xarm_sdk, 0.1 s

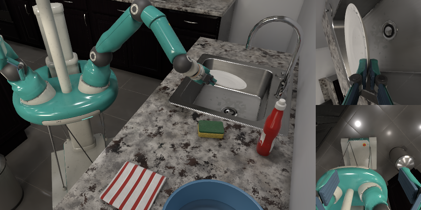R 434 -142 264, 0 0 -100, 0 -100 0, 96. L 399 634 79, -20 76 -62, 16 -60 -78, 4. Camera 1205 89 689, -74 26 -62, 33 94 0
right.set_servo_cartesian([434.3, -142.5, 263.8, 180.0, 0.1, 0.0])
right.set_gripper_position(850)
left.set_servo_cartesian([398.6, 633.8, 79.5, -128.5, -0.1, 14.7])
left.set_gripper_position(38)

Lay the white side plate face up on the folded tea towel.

right.set_servo_cartesian([434.4, -142.9, 263.7, 180.0, 0.0, 0.0])
left.set_servo_cartesian([412.0, 610.2, 89.2, -119.8, -0.3, 11.6])
left.set_gripper_position(0)
